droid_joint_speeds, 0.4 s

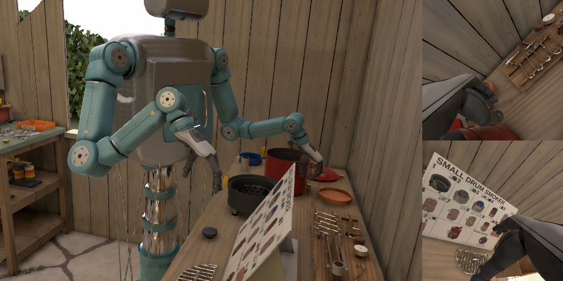R joints 15 26 -19 137 14 -104 33, 391 -205 1055, 0 0 -100, 100 0 0, 96, tips 15 -12 123, 21 106 124, 4 106 125. L joints 8 17 8 104 3 -85 20, 426 397 919, -16 0 -99, -87 -47 14, 20, tips 15 -29 124, 21 -64 125, 4 -65 125. Torso joints 439. Base. Camera 937 -829 1401, -62 74 -27, 76 65 6

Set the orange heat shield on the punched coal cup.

[0.00, 0.00, 0.00, 0.00, 0.00, 0.00, 0.00, 0.00, 0.000, 0.000, 0.000, 0.000, 0.000, 0.000, 0.000, 0.000, 0.000, 0.22, -0.13, 0.08, -0.39, -0.46, 0.13, 0.52, 0.79, 0.000, 0.000, 0.000, 0.000, 0.000, 0.000, 0.000, 0.000, 0.000, 0.000, 0.000, 0.000, 0.000]
